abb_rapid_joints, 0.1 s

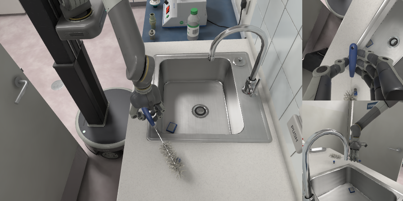R joints 43 46 -16 89 0 57 -108, 416 -484 83, -2 3 -100, 88 48 0, 19, tips 0 -21 175, 30 20 177, 0 21 177, -30 18 178. Torso joints 887. Camera 536 -997 864, -11 60 -80, 99 6 -10
MoveAbsJ [42.7,46.2,-15.7,89.4,0.0,56.7,-107.9], vmax, fine, tool0;
g_MoveTo 18.7;
Set_thumb [0.0,-21.4,175.2];
Set_index [30.3,20.1,177.4];
Set_middle [0.0,20.6,177.1];
Set_ring [-30.3,18.0,177.7];
Set_torso [886.5];

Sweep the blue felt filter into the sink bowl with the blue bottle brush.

MoveAbsJ [47.6,47.5,-13.4,86.2,-2.8,57.6,-118.0], vmax, fine, tool0;
g_MoveTo 4.0;
Set_thumb [0.0,-0.8,166.2];
Set_index [30.3,7.4,172.6];
Set_middle [0.0,13.7,175.1];
Set_ring [-30.3,5.1,172.8];
